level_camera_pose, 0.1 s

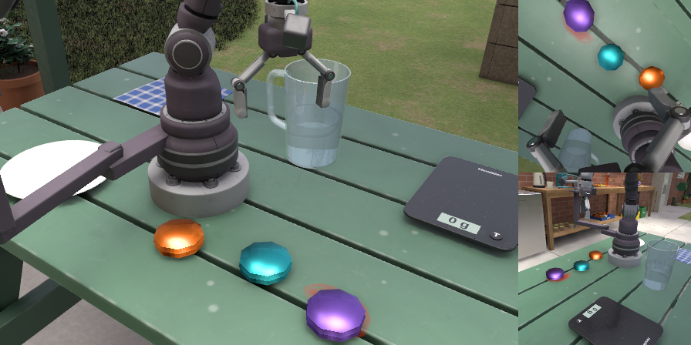R 29 281 577, -1 100 -5, -94 -2 -33, 92. Camera 520, 0 54 84, 100 0 0
R507570394499600495406498467092

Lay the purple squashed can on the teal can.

R508573393503600495405502469092
